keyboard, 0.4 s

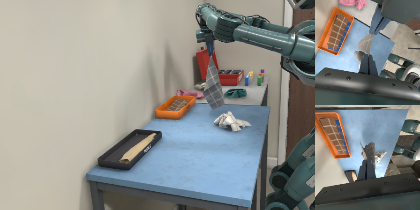R 264 191 1558, -3 95 -30, 98 -3 -19, 2. L 247 183 1475, 16 94 29, 98 -11 -16, 2. Base. Camera 499, -2 28 96, 100 7 0

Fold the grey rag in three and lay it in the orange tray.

R> a15 r18 w6 i2 e10 j1 x2 L> a27 r17 w8 k1 e12 j6 x2
